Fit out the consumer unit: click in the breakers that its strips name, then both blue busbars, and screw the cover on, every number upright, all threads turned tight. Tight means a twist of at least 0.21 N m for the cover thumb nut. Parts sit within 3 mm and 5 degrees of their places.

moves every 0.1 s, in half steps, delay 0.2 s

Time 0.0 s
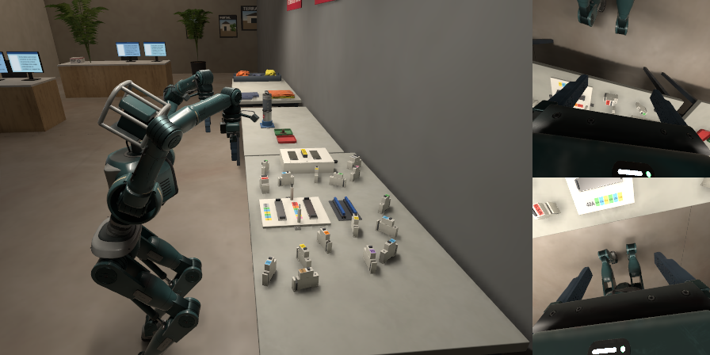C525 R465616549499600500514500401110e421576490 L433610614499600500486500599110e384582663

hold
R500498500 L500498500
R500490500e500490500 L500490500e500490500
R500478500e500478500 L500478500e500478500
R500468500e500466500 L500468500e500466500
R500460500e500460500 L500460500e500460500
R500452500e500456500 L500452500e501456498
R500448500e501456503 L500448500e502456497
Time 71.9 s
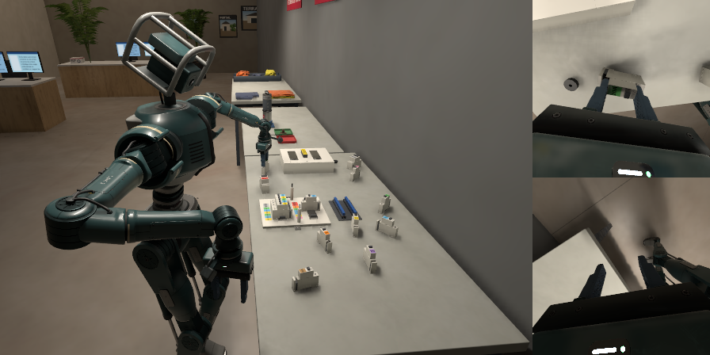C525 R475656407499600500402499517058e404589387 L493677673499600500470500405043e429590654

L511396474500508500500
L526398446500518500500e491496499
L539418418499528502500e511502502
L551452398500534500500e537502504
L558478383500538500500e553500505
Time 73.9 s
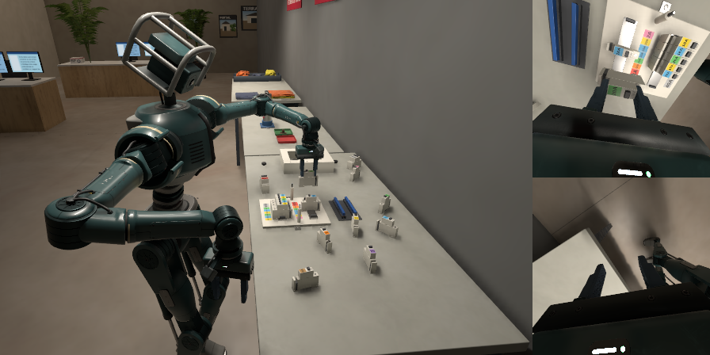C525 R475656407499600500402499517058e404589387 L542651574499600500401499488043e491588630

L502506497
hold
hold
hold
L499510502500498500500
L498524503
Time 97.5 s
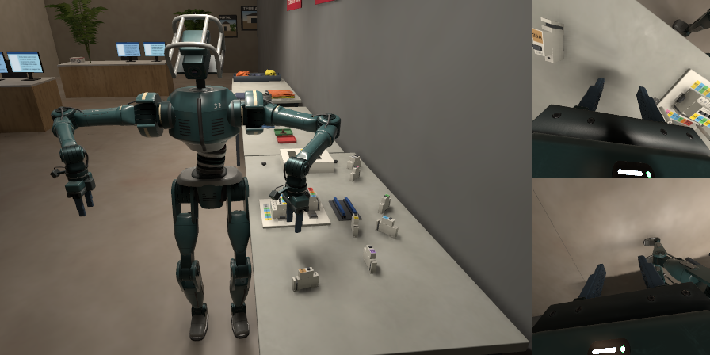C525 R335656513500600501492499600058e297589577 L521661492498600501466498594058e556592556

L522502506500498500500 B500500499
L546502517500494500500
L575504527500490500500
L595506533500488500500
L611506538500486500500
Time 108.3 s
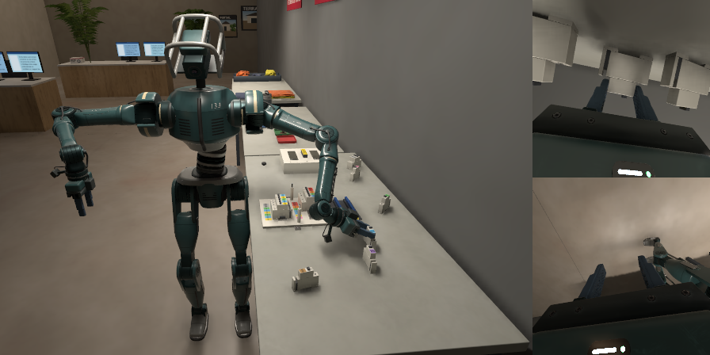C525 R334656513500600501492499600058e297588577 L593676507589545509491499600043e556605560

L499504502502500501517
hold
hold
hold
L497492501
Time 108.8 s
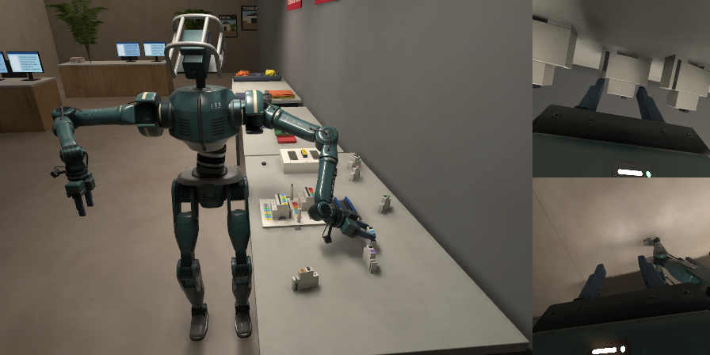C525 R334656513500600501492499600058e297588577 L593676507589545509491498600060e556605560

L491478499
L485468498
L485468498
L491476499498500511500
L500490500498500534500
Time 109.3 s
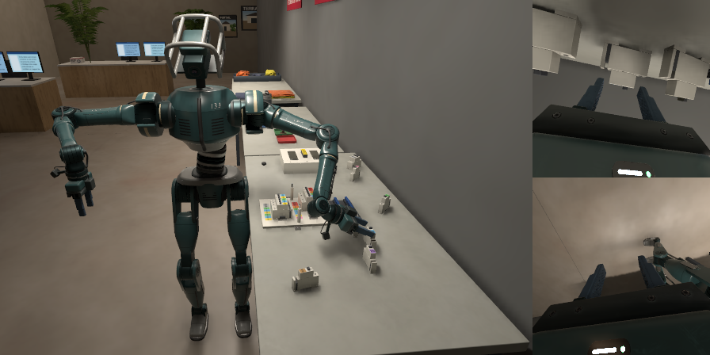C525 R334656513500600501492499600058e297588577 L591672507589546509491498600060e556603560

L508498503496498559500
L512500503493498580500
L511498502491498591500
L507496500491500591500
L504492498492500582500
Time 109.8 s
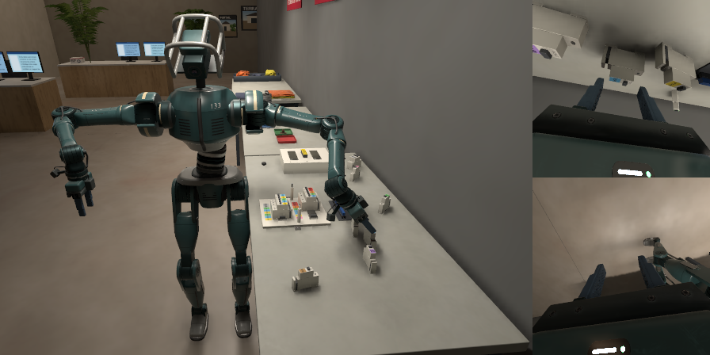C525 R334656513500600501492499600058e297588577 L592670507550586507490497600060e563595573

L502490497492500566500
L498494499496502545500
L497498501498502522500
hold
hold
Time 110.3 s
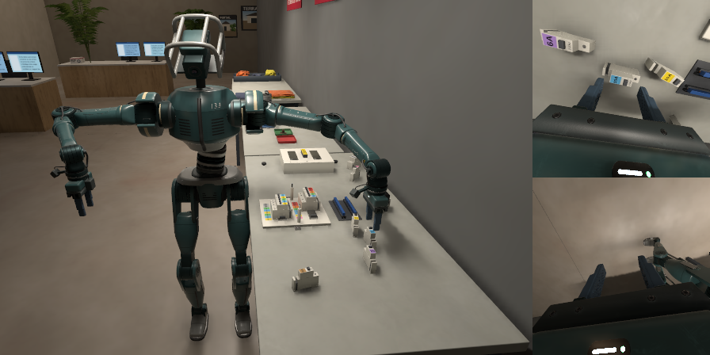C525 R334656513500600501492499600058e297588577 L593668507501600502492498600060e563595572

hold
L500524500
L498544499
L497552501501500503500
L498544499499500502472
L498530499
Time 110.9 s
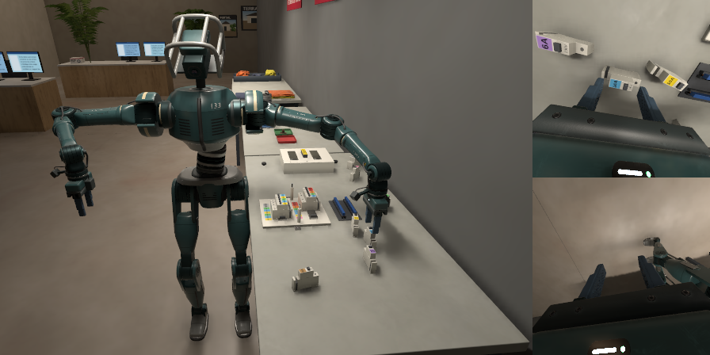C525 R334656513500600501492499600058e297588577 L593674507501600502492498600060e562598570

L500514500500500500500
hold
hold
hold
hold
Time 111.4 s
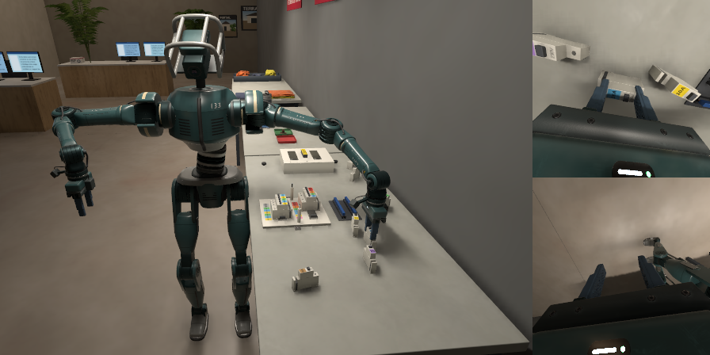C525 R334656513500600501492499600058e297588577 L592679507500600502492498600043e561599569

hold
L500478500
L498452503
L490420513500490500500
L477402526500478500500
L458408549500460500500
L438428570500442500500
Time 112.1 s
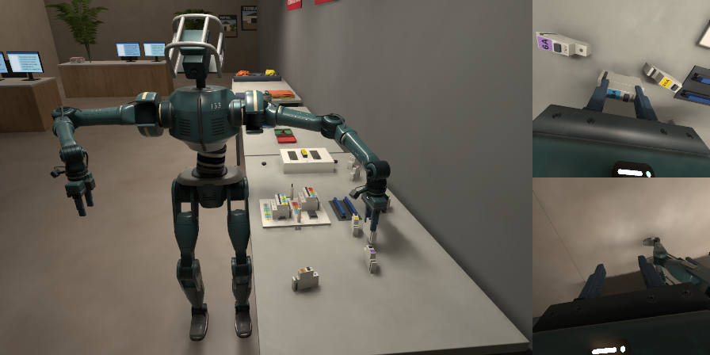C525 R334656513500600501492499600058e297588577 L591667508501600502487498599043e563596573

L423458586502428501500
L416480594501420503500
L414494597501416503500
L411498598502414501500e488480599
L411500598502416501500e482488590
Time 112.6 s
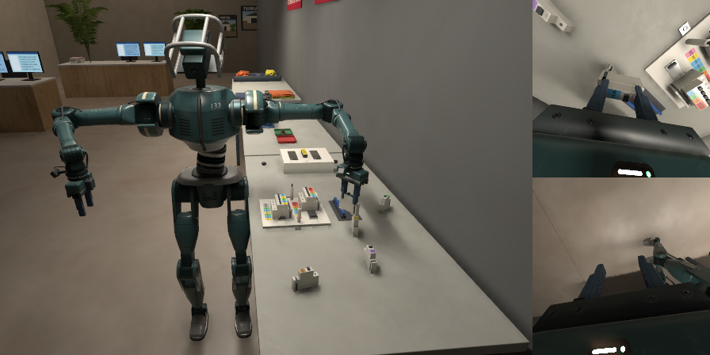C525 R334656513500600501492499600058e297588577 L571653531501600501428500569043e566585604

L413500595502418501500
L422500588501426503500
L435500575502436501500
L449500556502452501500
L465500537500468500500
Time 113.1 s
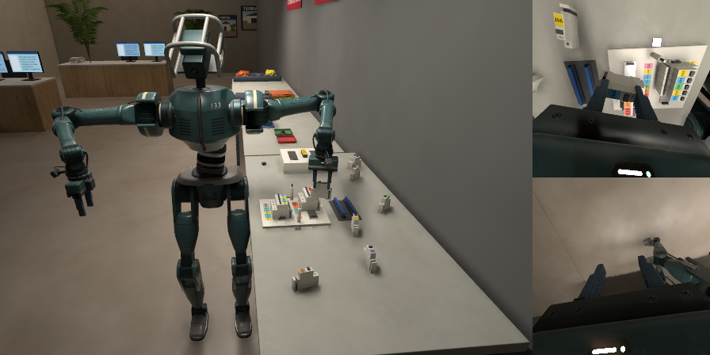C525 R334656513500600501492499600058e297588577 L550653555501600502400501506043e560581626

L483500520500482500500
hold
hold
hold
L501506498
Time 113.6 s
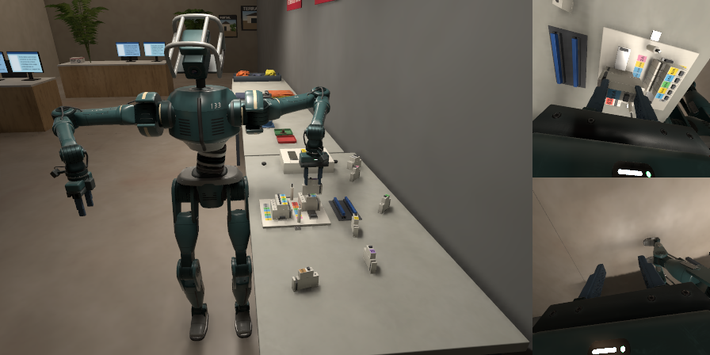C525 R334656513500600501492499600058e297588577 L545653560501600502400501491043e557579630

L504512498
L504516498
L503522499e503504495
L500538500498498499500e505508489
L500552500e507506488
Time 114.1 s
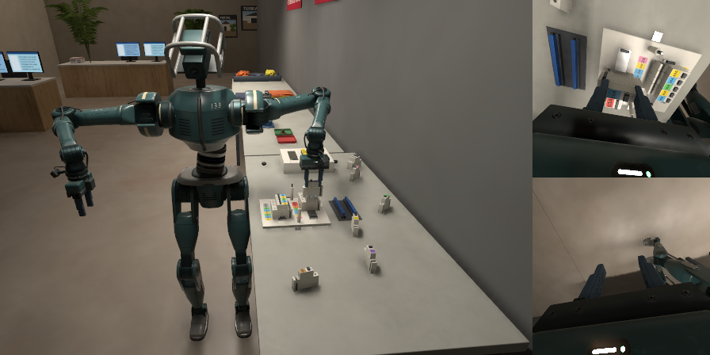C525 R334656513500600501492499600058e297588577 L545656560500600502400501491043e558580629

L500550500
L499540502
L501526503
L501518503
L499508502
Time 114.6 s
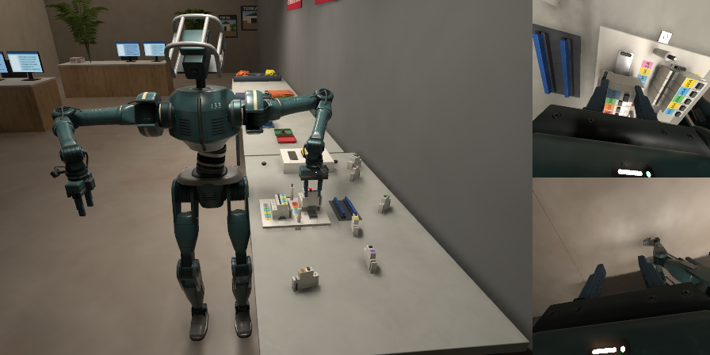C525 R334656513500600501492499600058e297588577 L546668560501600501401501490043e560581625

hold
hold
L500498500
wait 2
L500508500
L500516500
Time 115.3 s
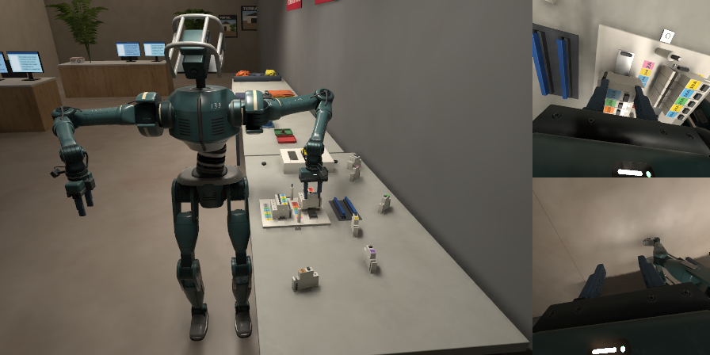C525 R334656513500600501492499600058e297588577 L545669560501600501401501490043e560581624

L502520501
L500520500
L500524500
L500528500
L500530500
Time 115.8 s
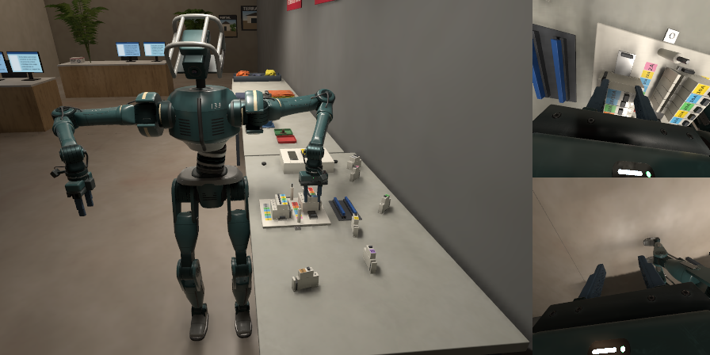C525 R334656513500600501492499600058e297588577 L545674560501600501401501490043e561581622

L500536500
L500538500
L500534500
L500518500
L500500500
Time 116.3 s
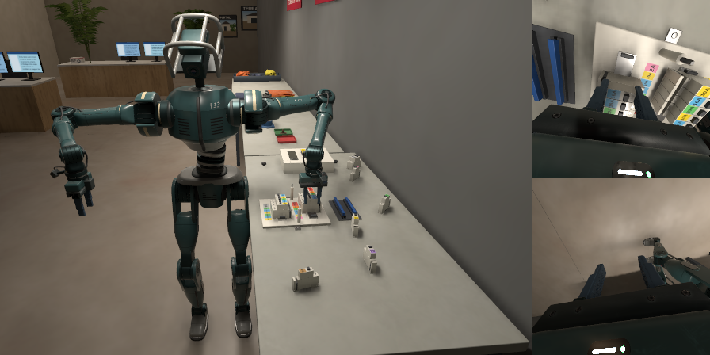C525 R334657514500600501492499600058e297588577 L546675560501600501400501490043e562581620

L500496500
Le499506506
hold
hold
L500496500499500502515
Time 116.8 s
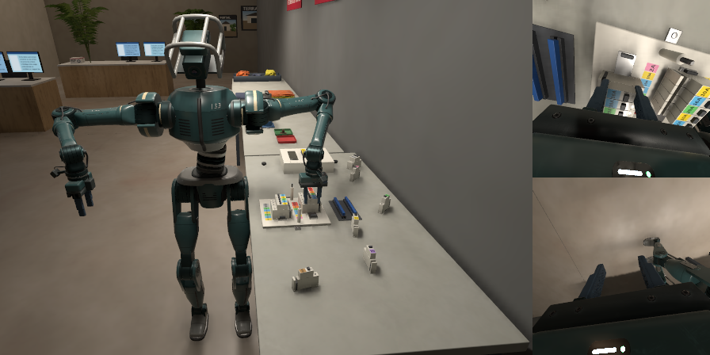C525 R334656513500600501492499600058e297588577 L546675560501600501400501490043e561582622

hold
hold
hold
hold
L498500499502500501500
L500496500
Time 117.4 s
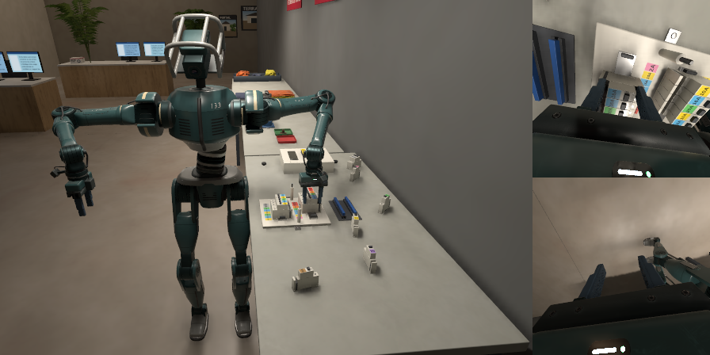C525 R334656513500600501492499600058e297588577 L546674560501600501400501490058e561582622

L501476498500502500500
L505456496500508500500
L524448480500534500500
L546456463500564500500
L562474449500586500500
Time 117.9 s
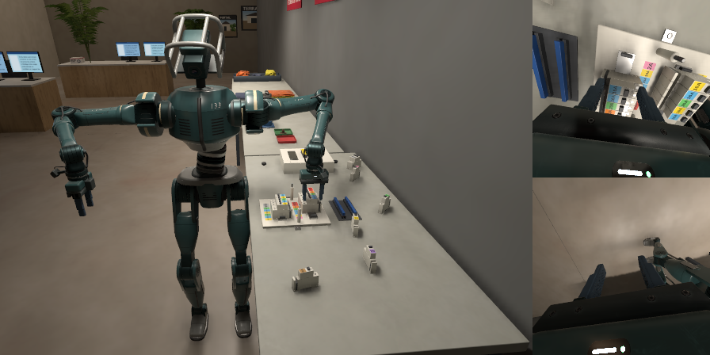C525 R334656513500600501492499600058e297588577 L546668559500600501400500495058e560581624

L570492444500596500500
L571500443500600500500e517518454
L571500443498600499500
L571500443498600499500
L571500443498600499500
